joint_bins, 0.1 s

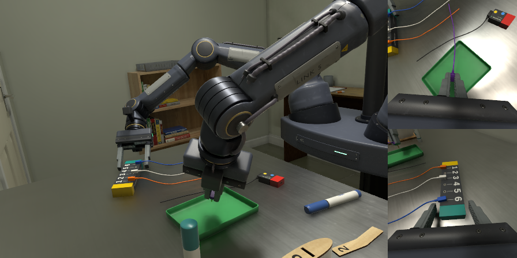R joints 25 67 5 50 36 62 68, 675 -249 18, 31 75 -58, 92 -38 0, 70. L joints 5 58 8 64 3 64 46, 589 103 57, -11 -49 -86, -74 62 -26, 8. Torso joints 538. Camera 810 555 329, -38 -89 -27, -91 41 -9

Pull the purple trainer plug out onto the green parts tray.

125 126 125 129 126 127 131 162 128 128 128 128 128 127 128 0 128
